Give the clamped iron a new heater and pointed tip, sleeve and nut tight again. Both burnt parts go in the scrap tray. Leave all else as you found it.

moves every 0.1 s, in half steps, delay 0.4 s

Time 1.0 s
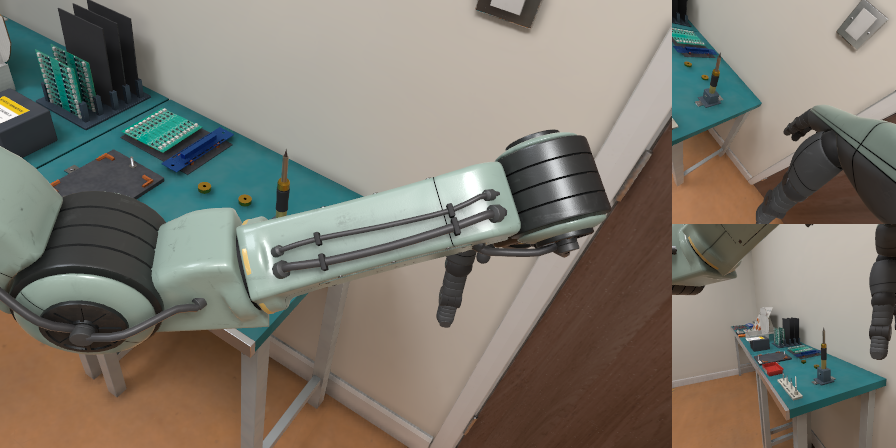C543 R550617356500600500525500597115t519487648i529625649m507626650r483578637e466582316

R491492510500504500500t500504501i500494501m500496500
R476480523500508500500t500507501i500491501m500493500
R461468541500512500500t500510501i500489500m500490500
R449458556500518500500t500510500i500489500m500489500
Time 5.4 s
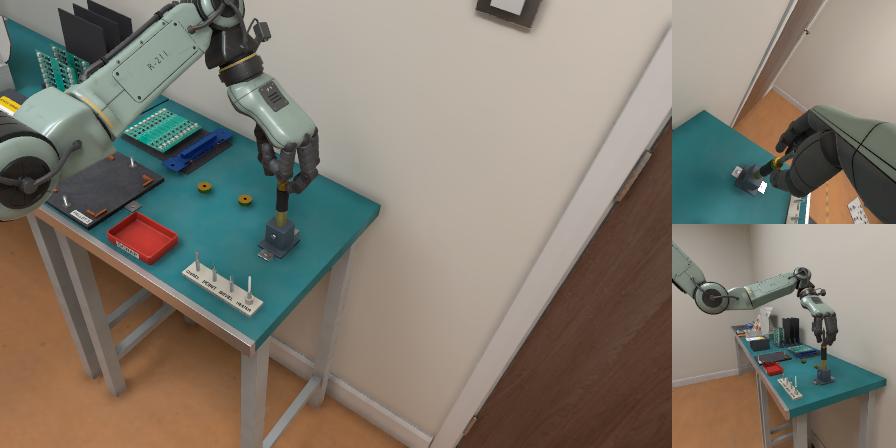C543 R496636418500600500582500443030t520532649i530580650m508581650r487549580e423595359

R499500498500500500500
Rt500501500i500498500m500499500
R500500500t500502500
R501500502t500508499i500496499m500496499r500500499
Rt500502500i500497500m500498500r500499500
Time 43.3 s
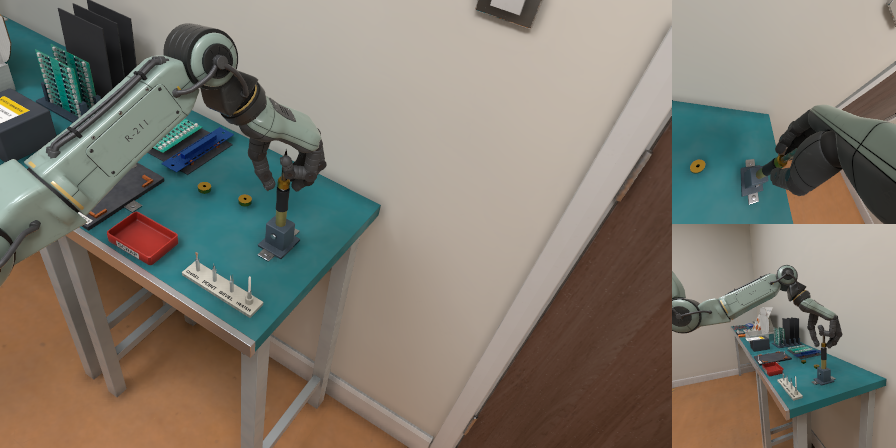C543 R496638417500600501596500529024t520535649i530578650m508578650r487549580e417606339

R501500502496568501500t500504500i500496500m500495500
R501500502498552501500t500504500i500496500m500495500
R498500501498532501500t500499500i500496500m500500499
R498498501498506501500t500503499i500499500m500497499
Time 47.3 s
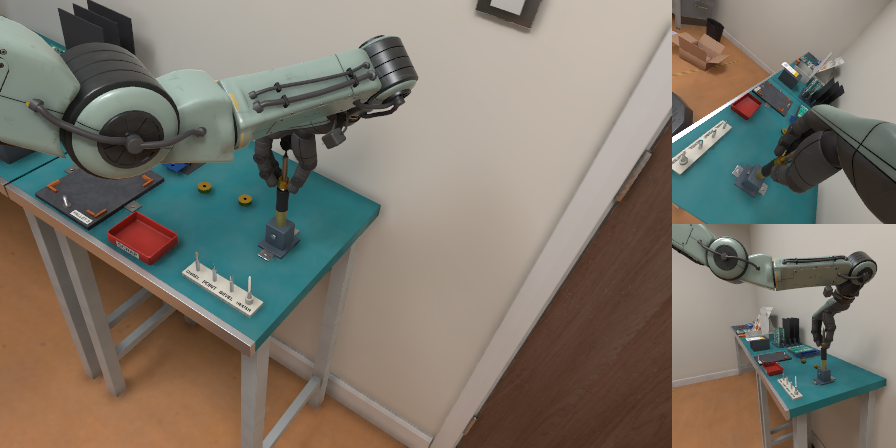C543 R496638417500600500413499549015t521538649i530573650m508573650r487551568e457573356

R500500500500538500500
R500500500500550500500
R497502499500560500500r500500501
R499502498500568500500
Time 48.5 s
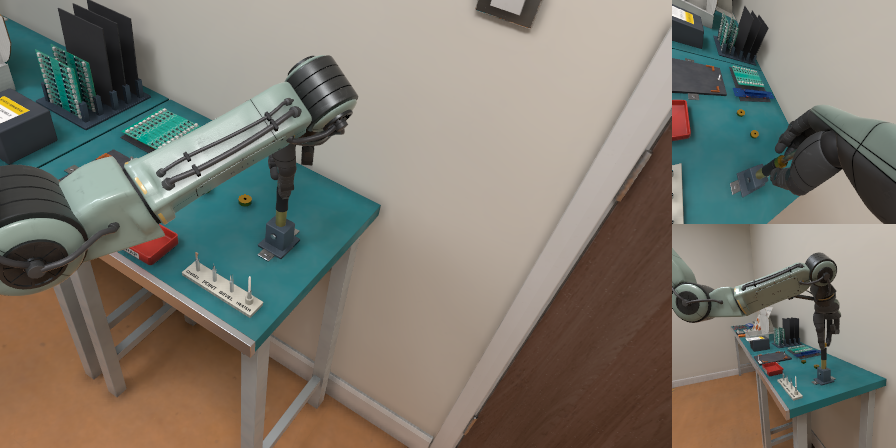C543 R496638417500600500492500600024t520534649i531578650m508578650r487548579e436599339

R499500503499564498500
R499502503500564500500
R499502503500562500500
R498502501497562499500
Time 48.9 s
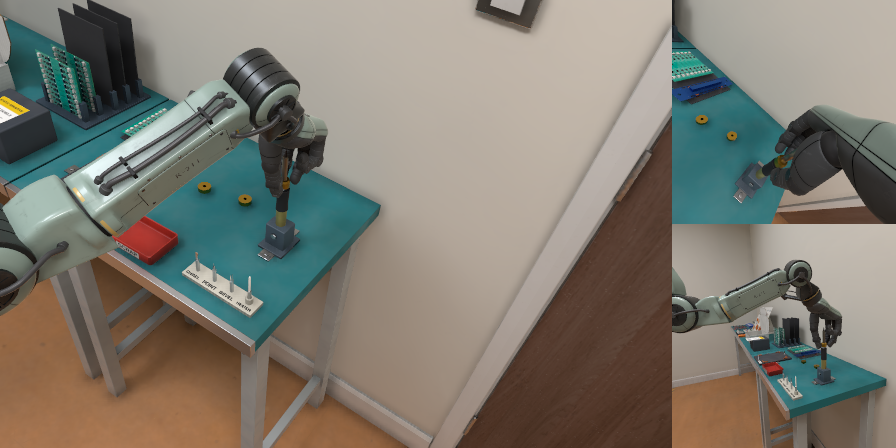C543 R496638417500600500545500589024t520534649i531578650m508578650r487548579e424606335

R499500503497566499500
R499500503498568501500
R499502503498568501500
R499502503498570501500t500504500i500498500m500496500
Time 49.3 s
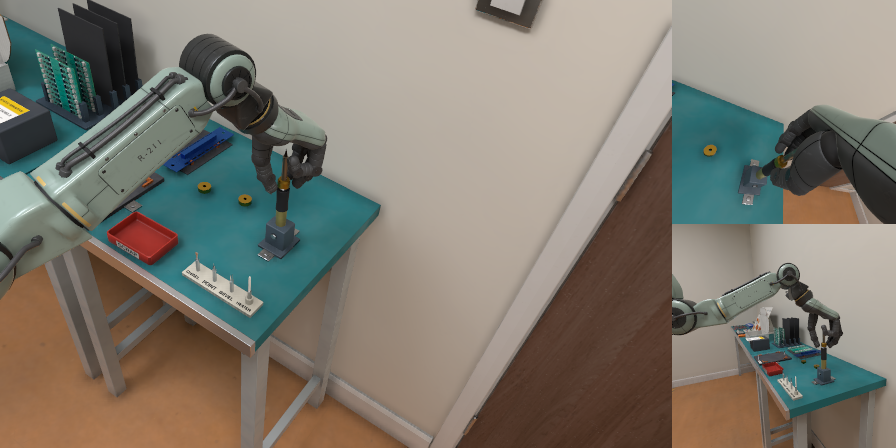C543 R496638417499600501582500558024t520534649i531578650m508578650r487548579e418607336

R501500502498574501500t500505500i500496500m500494500
R501500502498574501500t500505500i500496500
R499500503498572501500t500505500i500496500m500494500
R499500503496562501500t500505500i500496500m500499500
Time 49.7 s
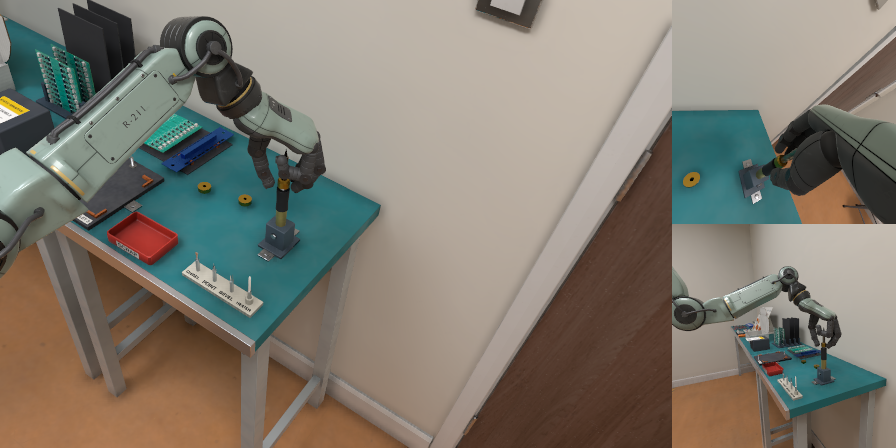C543 R496638417500600501600500510024t520534649i531578650m508578650r487548579e417605343

R499498503496542501500t500500499i500496500
R500500500498518501500t500499499i500498500
R500500500498496501500t501508497i499498499m499493497r500500499
R497498499500472500500t502516496i498495498m499490496r500500496
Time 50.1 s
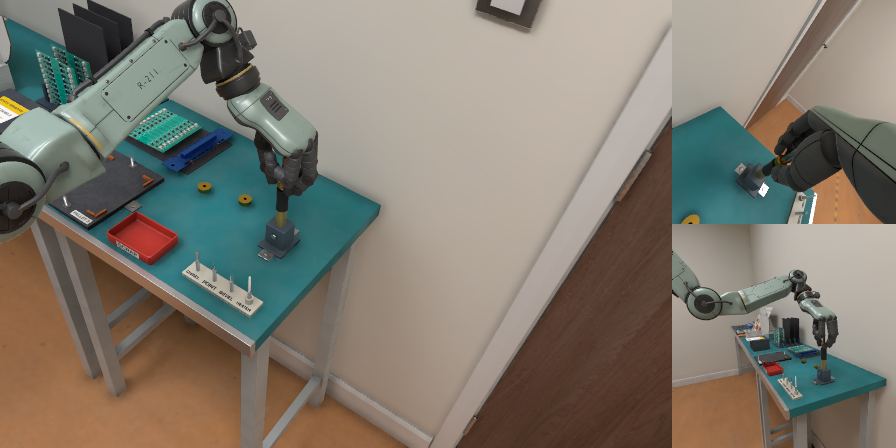C543 R496638418500600501589500455015t519539649i531573650m509572650r487548579e421598355

R497500499500448500500t502517496m499490496
R499500498500434500500t501516495i499494497r500500496
R499500498501428502500t500518494i499492497m500490496r500500497
R499500498500426500500t500520493i499491497m500489495r500500497
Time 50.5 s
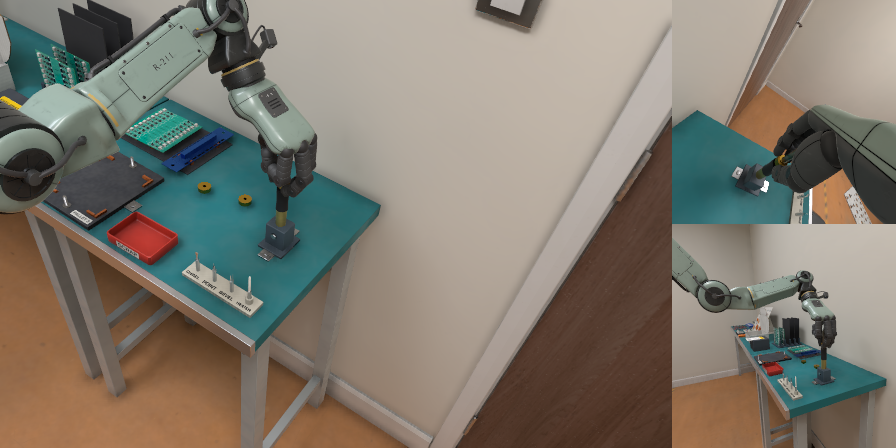C543 R496638418500600500580500440013t519540648i531571650m508572650r487548579e424594360

R502500499500426500500m500488495r500501497
R500500500502428499500t499520493r500501497
R500500500502432499500r500501497
R502500499503434501500
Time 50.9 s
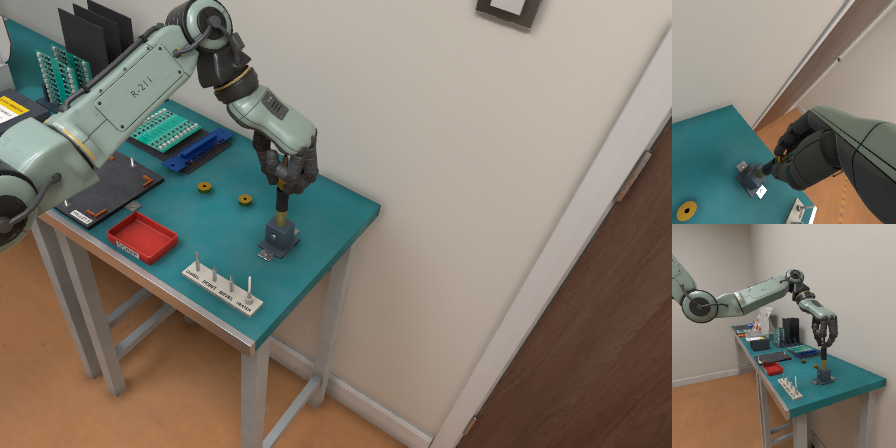C543 R496638418500600500599500483009t521543648i531571649m508571650r487549574e419602349

R502500499501436502500r500501497
R500500500500436500500
R500500500502436499500
R502500499503436501500r500501499
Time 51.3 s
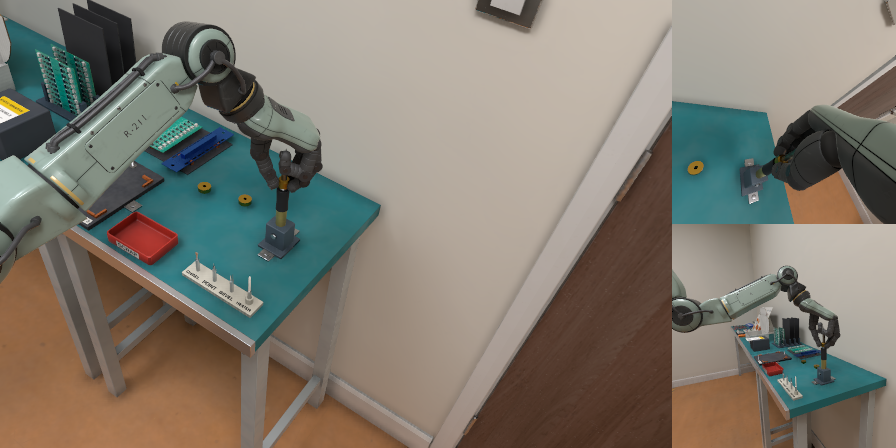C543 R496638417500600499593500537009t520542648i531570649m508571650r487550571e417607339

R502500499501436502500
R501500502500434500500
R501500502500432500500
R501500502501430502500
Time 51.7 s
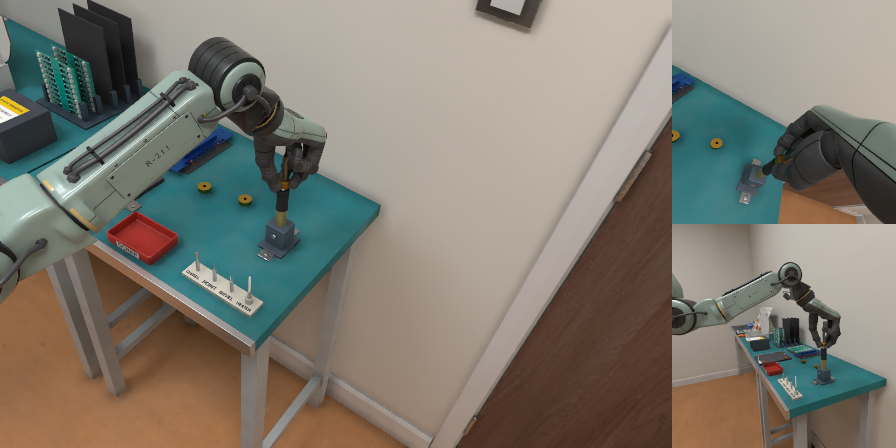C543 R496638417500600500564500577009t520542648i531570649m509571650r487551568e421607335

R501500502499426503500
R501500502498424501500
R501500502500424500500
R501500502501426502500
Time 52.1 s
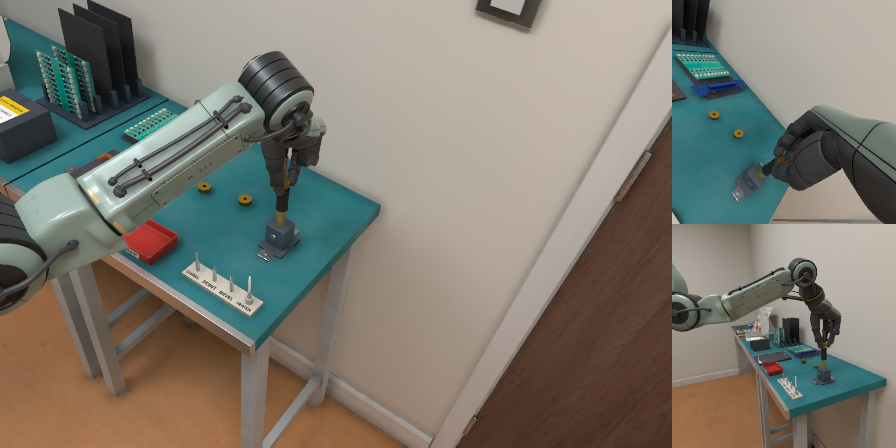C543 R496638417501600500518500598009t520542649i531570649m509571650r487551567e429603336

R501500502499428503500
R499500503498434501500
R499500503498442501500
R499500503498452501500t499512497i499496499m499494498
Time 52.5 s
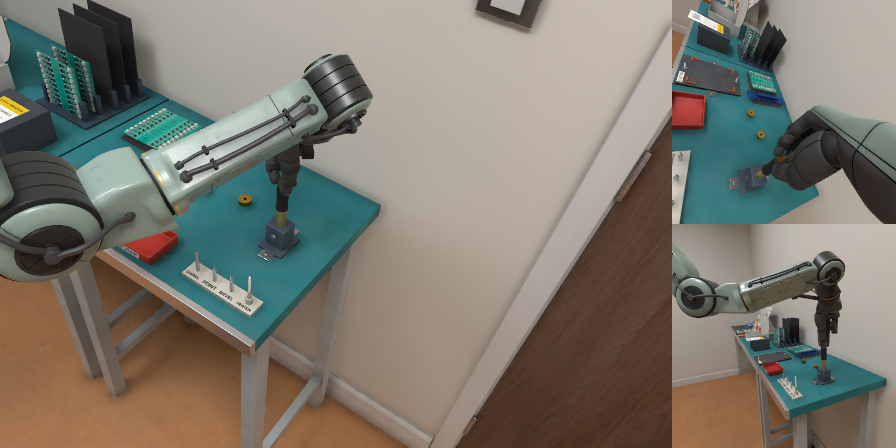C543 R496638417501600500462500592009t520542649i531570649m509571650r487551567e443594342

R497500503498468501500t500501500i500499500m500499500
R496500501497484499500t500499500i500501500m500501500
R498500501497494499500
R498500501498498501500t499500499i500501499m500501499
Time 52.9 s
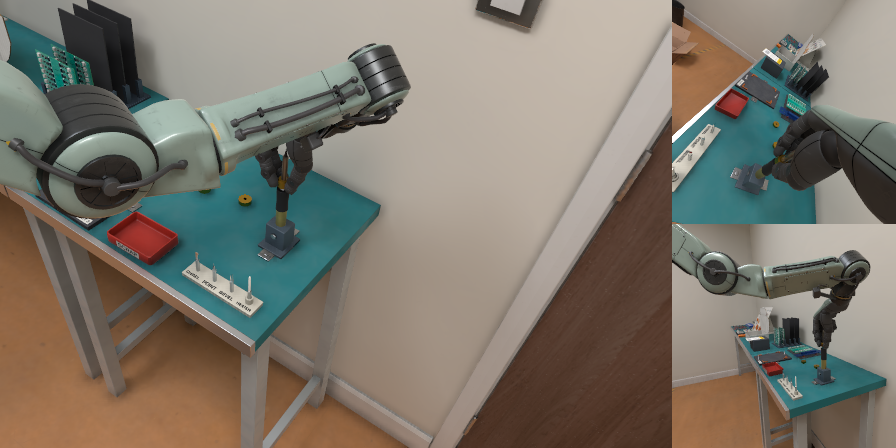C543 R497638417500600501422499562009t520542649i531570649m509570650r487551567e454579352

Ri500501500m500501500
Rt499497499i500505500m500505500
R500500500500502500500t499495500i500507501m500506500r500498505
R500500500500510500500t499495500i500505501r500497508
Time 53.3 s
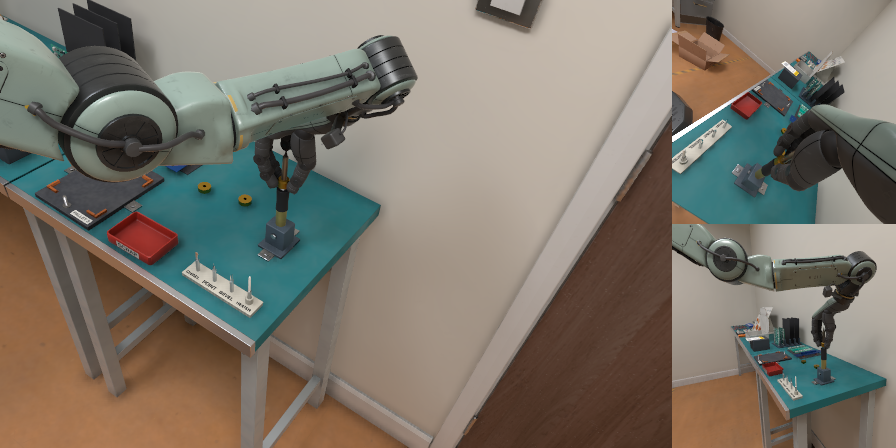C543 R497638417500600501413500549013t521539649i531571649m508572651r487551567e457574356

R499500498498520501500t499497500r500497508
R499500498500536500500t499500500r500499507
R500500500500550500500t500501500i499500500r500500505
R497500499500560500500
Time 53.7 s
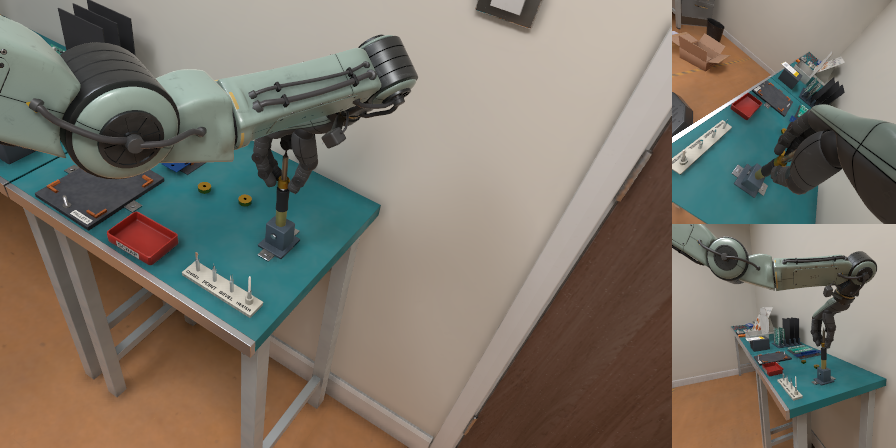C543 R497638418500600501413500549020t520536648i531575649m508576650r487551568e457573356

R497500499499568498500
R497500499500572500500
R500500500502574499500
R500500500502576499500
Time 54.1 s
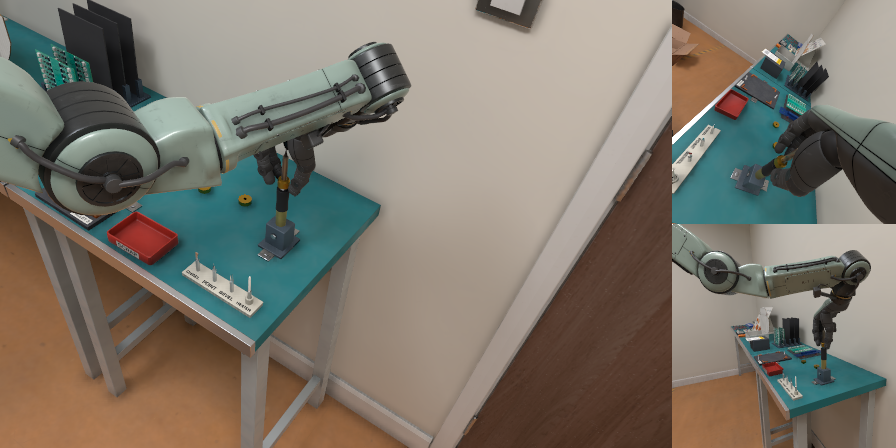C543 R497638417500600500429500570025t519534649i531578650m508578650r487548578e452582350

R497500499500574500500
R496500501500572500500
R496500501499570498500
R498500501499568498500
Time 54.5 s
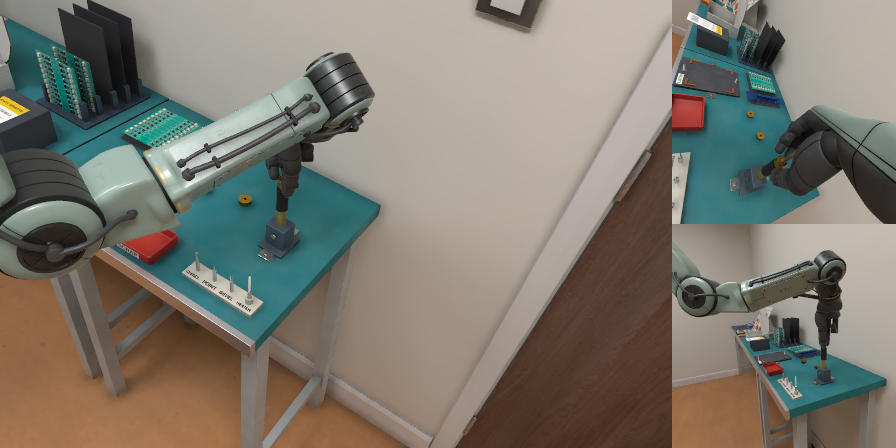C543 R496638417500600500476500597024t519535649i530578650m508578650r487548579e440596341

R501500502499566498500
R499502503500564500500
R498502501500562500500
R499500503497562499500
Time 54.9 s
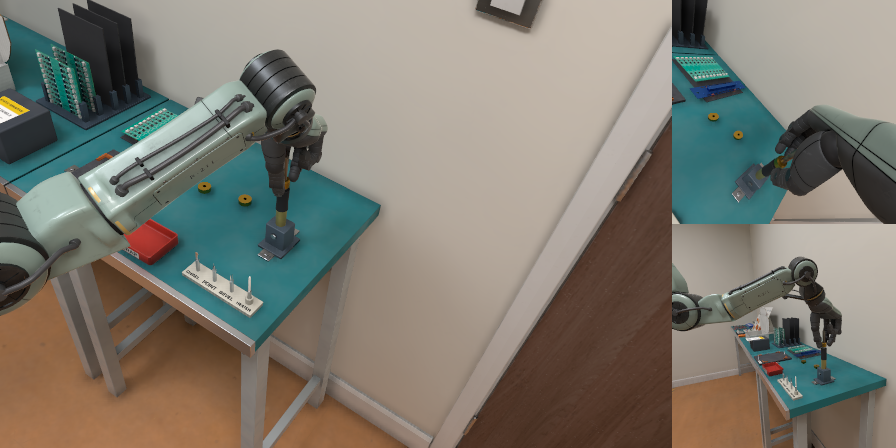C543 R496638417499600500532500595024t519535649i530578650m508578650r487548579e427604335

R499500503497564499500
R499500503497564499500
R498502501498566501500
R499502503498570501500
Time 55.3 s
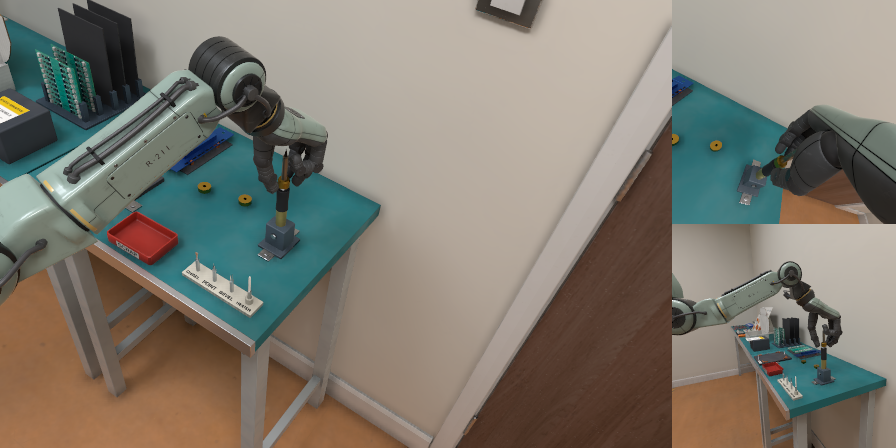C543 R496637417499600501573500568024t519535649i530578650m508578650r487548579e419607335

R501500502498572501500t500502500i500497500m500497500
R501500502498572501500t500505500i500494500m500494500
R499500503498574501500
R499500503498572501500t500504500i500494500m500494500
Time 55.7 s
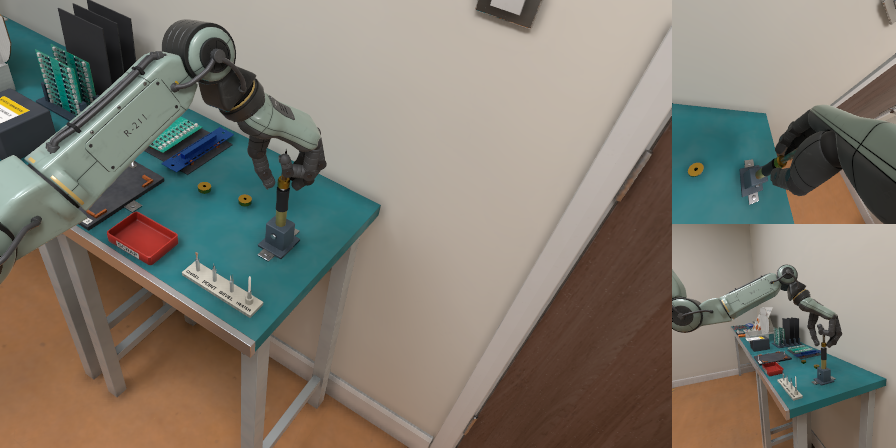C543 R496637417500600501597500524024t519535649i530578650m508578650r487548579e417606341

R500500500498562501500t500504500i500494500m500499500
R498500501496544501500t500501500i500499499
R498500501496522501500t501504499i500498499m500497498
R498500501498496501500t501508497i499496498m499494497r500500497
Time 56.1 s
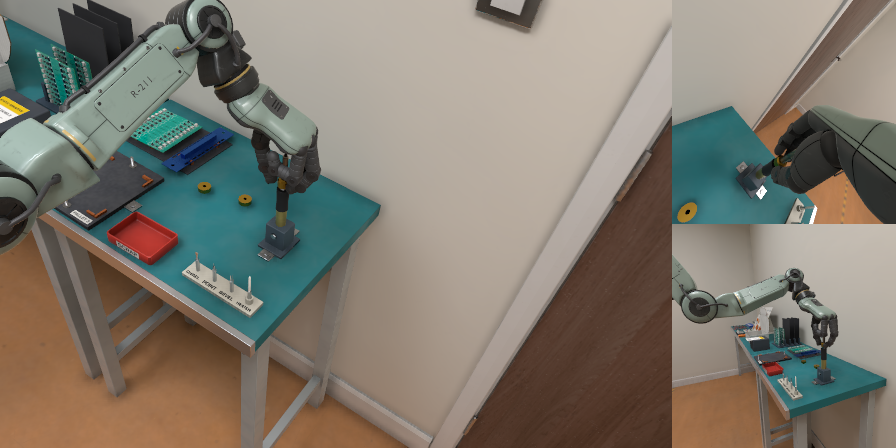C543 R496638418500600501595500468016t519538649i530573650m508573650r487548579e420600352

R497498499500472500500r500500496
R499498498500450500500m499494498
R499500498501434502500t500508498i499494498m500494498r500500497
R499500498501424502500t500510497r500500497
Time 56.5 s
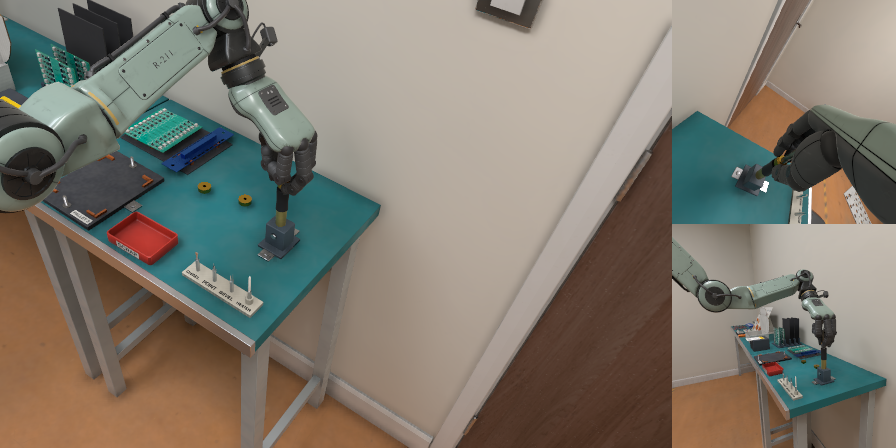C543 R496638418500600500579500438013t519540649i531571650m508573650r487548579e424593361

R499498498502422499500i499494498m500494498r500500497
R499498498502424499500r500501497
R499500498502426499500r500501497
R499500498502430499500r500501497
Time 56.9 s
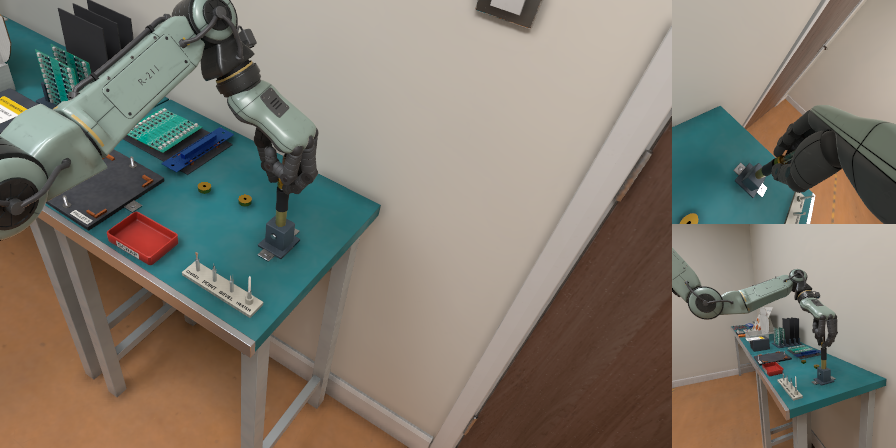C543 R496638418500600500595500468010t521541648i531570650m508571650r487548575e420599353

R500500500502432499500
R502500499500432500500t499510497r500501498
R501498497500434500500
R502500499503434501500
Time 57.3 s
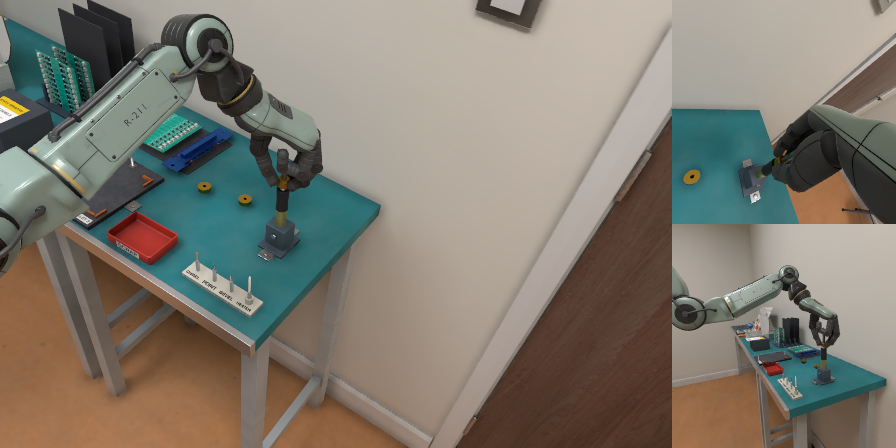C543 R496638417500600500597500526010t520541648i531570650m508571650r487549571e417606341

R502500499503434501500m500494497r500502499
R502498499502434499500
R502500499500430500500
R502500499501428502500
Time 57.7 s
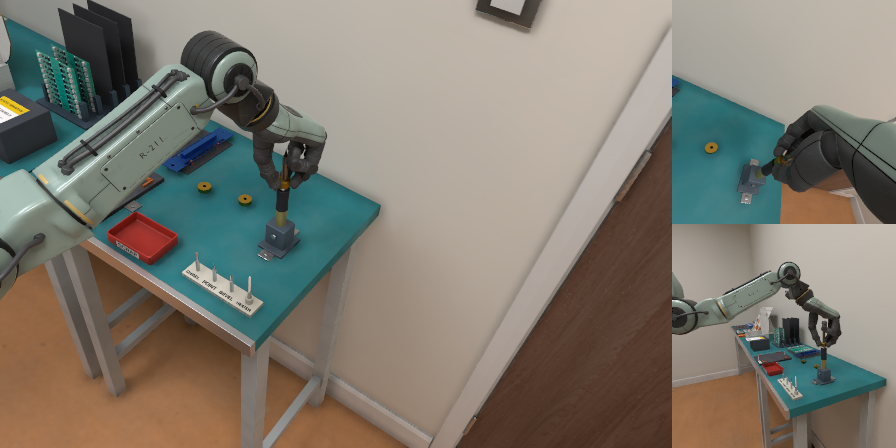C543 R496638417500600499572501570010t520541648i531570650m508571650r487550569e420607336

R502498499501426502500
R502498499501424502500
R503500501501424502500
R501498502501426502500
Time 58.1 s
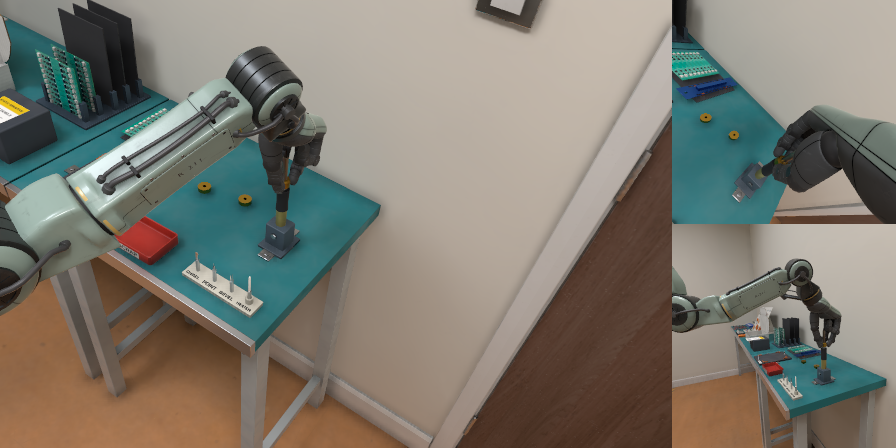C543 R496638417501600499528500596010t519541648i531569650m508571650r487552568e427604336

R501498502501436502500
R501498502500456500500
R501498502500476500500
R501498502500490500500
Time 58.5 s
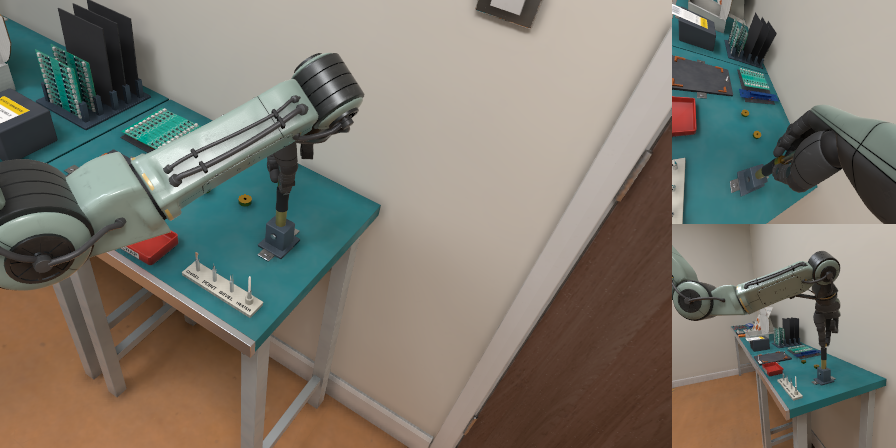C543 R496638417500600500471500596010t519541648i531569650m508571650r487552568e440595341

hold
hold
R498488501
R498476501
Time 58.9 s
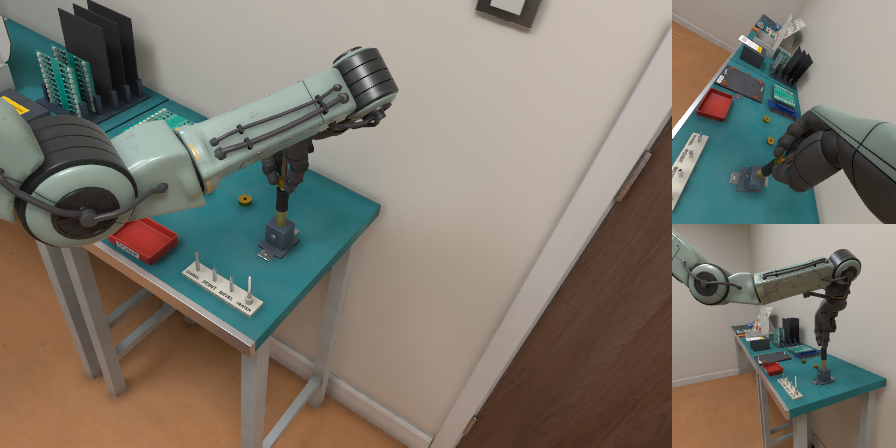C543 R496638417500600500440500580010t519541648i531569650m508571650r487552568e449587347

R498462501
R500448500
R500440500
R500440500
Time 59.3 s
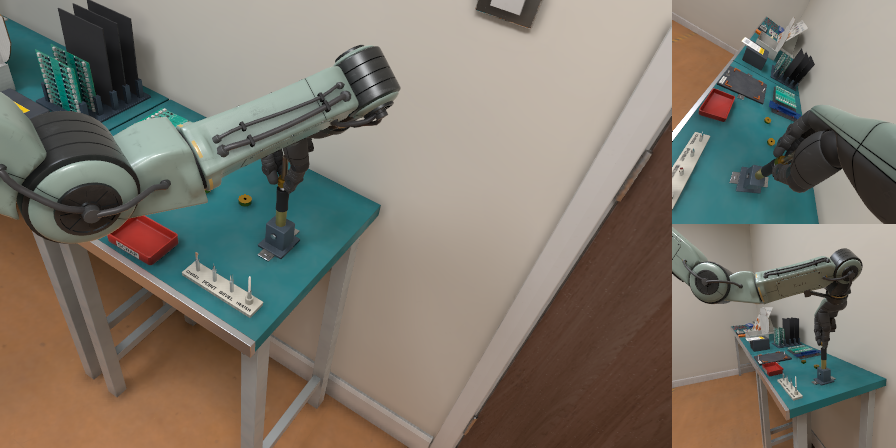C543 R496637417500600500439500579010t519541648i531569650m508571650r487552568e449587347

R500450500
R500462500
R500478500
hold
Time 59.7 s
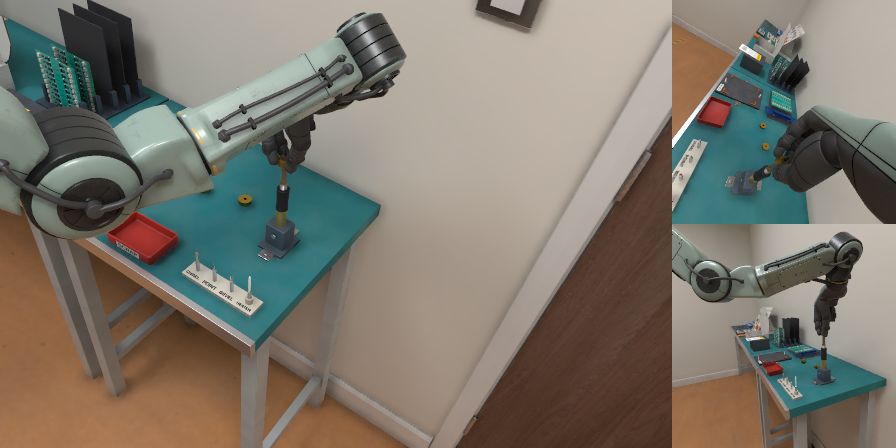C543 R496626417501600501439500579010t519541648i531569650m508571650r487552568e450586348

hold
hold
R487500505500508500500
R471498508500518500500
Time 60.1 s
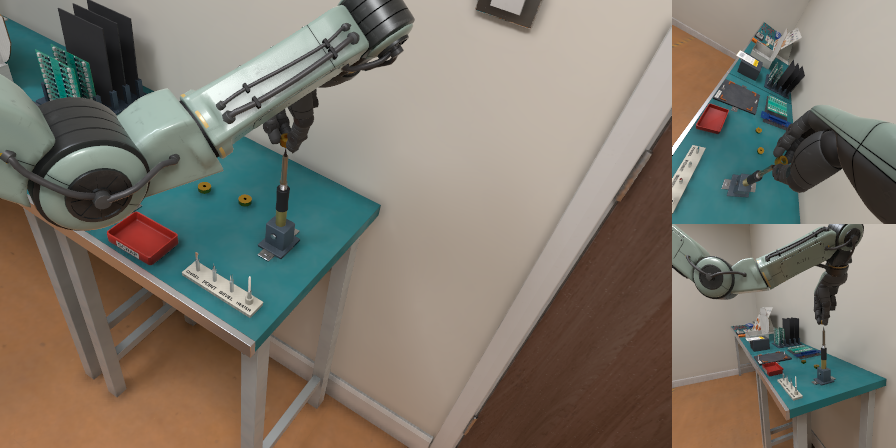C543 R496617417500600500439500579010t519541648i531569650m508571650r487552568e451584349

R458498513500526500500
R448500516500534500500
R446502515500536500500
R446504515500536500500
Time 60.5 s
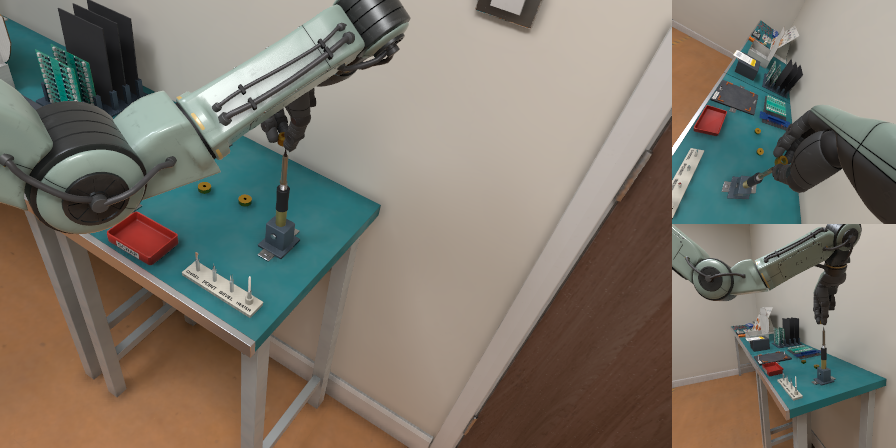C543 R494617418500600500442500582010t519541648i531569649m508571650r487552568e450585349

R450514515500538500500
R456528513501538502500
R467550509501536502500
R477572506500536500500
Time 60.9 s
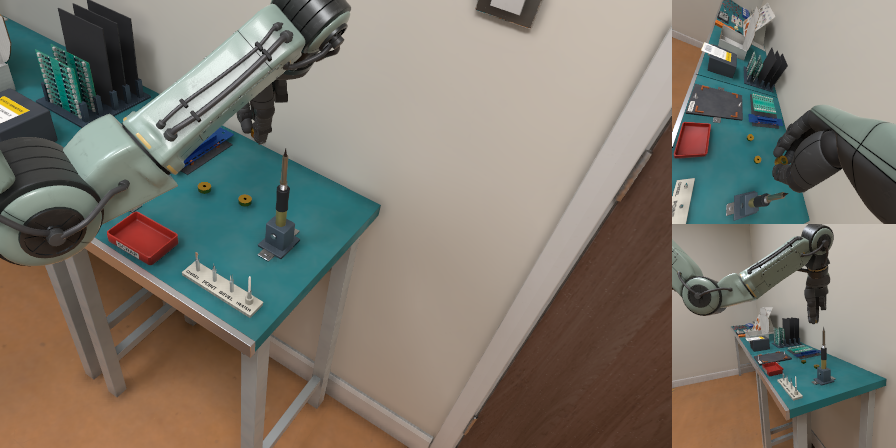C543 R483617421500600500465500594010t519541648i531569649m508571650r487552568e440594345

R486590503500534500500
R496602501500532500500
R500608500501532497500
R502608499501530497500
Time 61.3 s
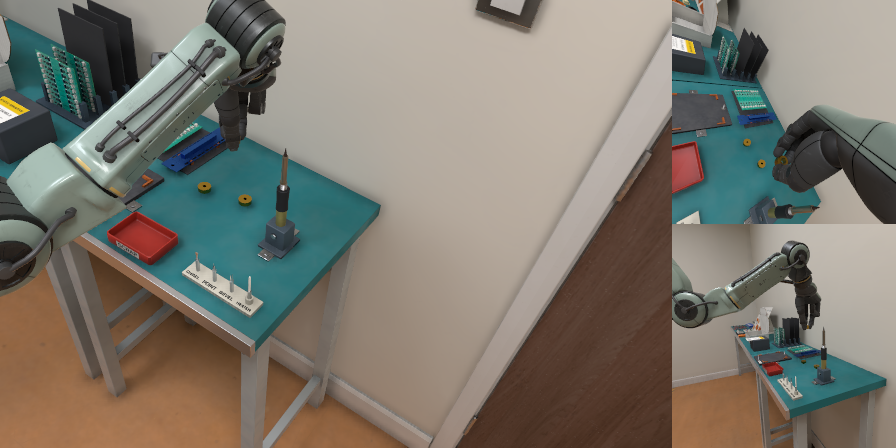C543 R475626424499600500494500600010t519541648i531569650m508571650r487552568e427603341

R499606498499524498500
R500598500499516498500
R502576499501508497500
R502550499
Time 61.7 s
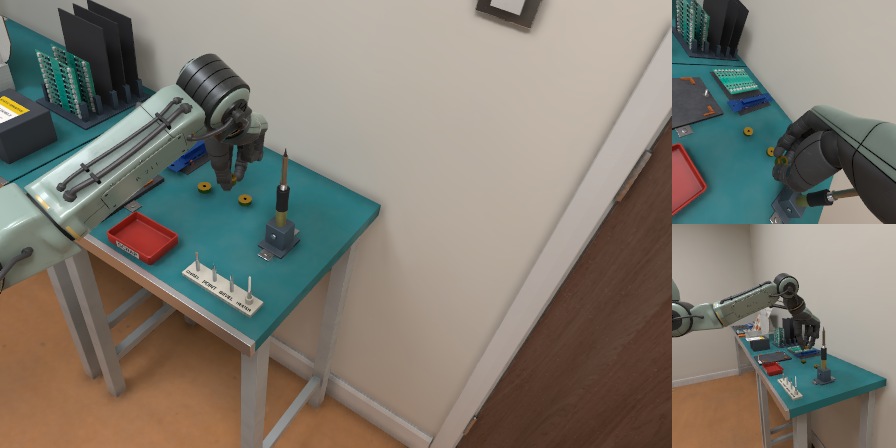C543 R474648424499600500519500598010t519541648i531569650m508571650r487552568e416608333

R499534498
R499526498t501508498i499496499m500496499
R500516500500500500500t500503499i500499499m500499499
Rt500499500i500501500m500500499
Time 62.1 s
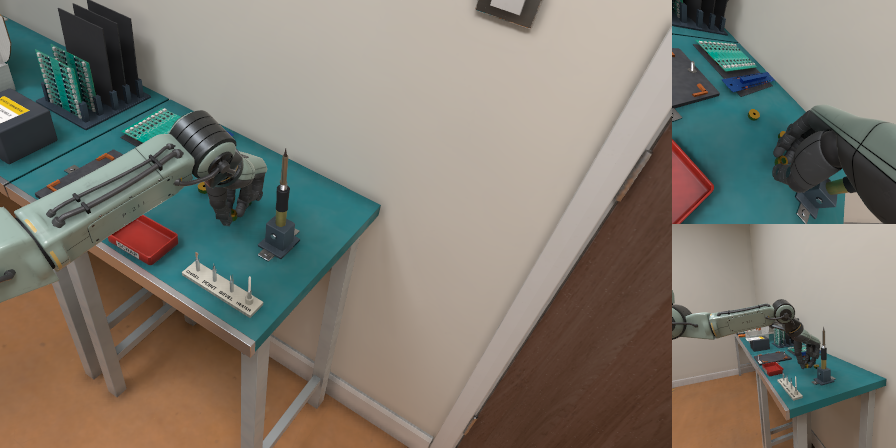C543 R474667424500600500529500596010t519541648i531569649m508571650r487552568e412610330

Rm500501500
Rt500499500i500501500
Rt500499500i500501500m500501500
Rt500497500i500503500m500503500
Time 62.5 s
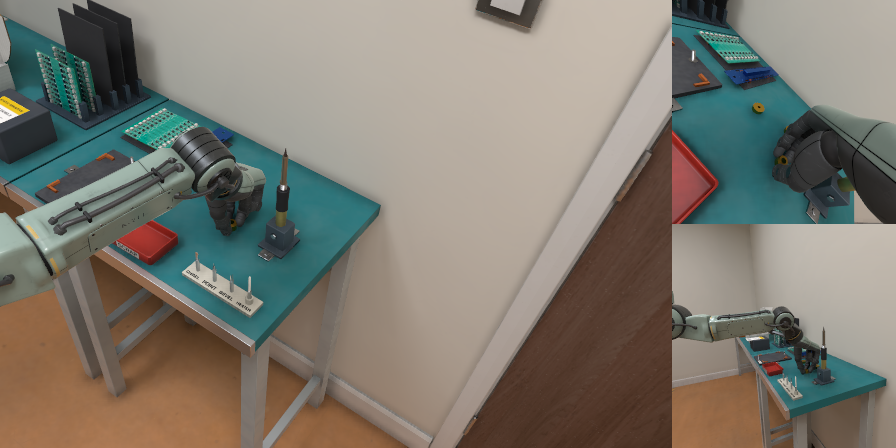C543 R474672424500600500529500596011t519541648i531570649m508572650r487552568e412610330

Rt500493500i500509500m500508499r500498503
Rm500507500r500497507
Rt500496500m500504500r500497508
Rr500498508
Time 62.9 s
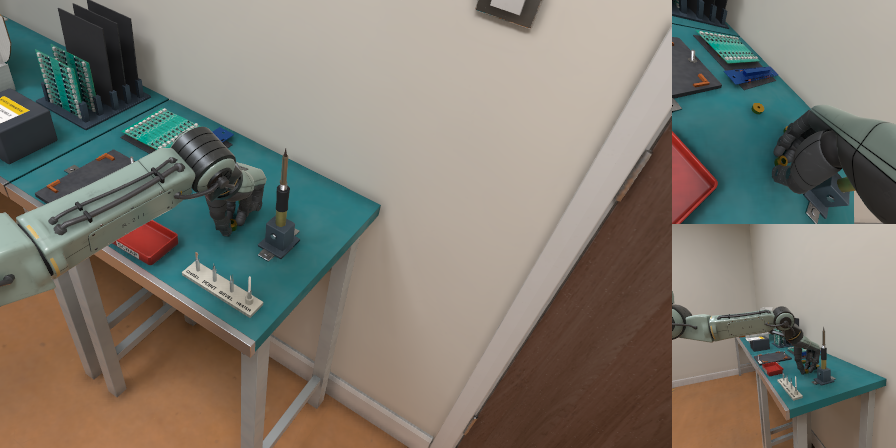C543 R474671424500600500529500596014t519539648i531571650m508573650r487552568e412610330

hold
Rr500500503
Rr500500502
hold
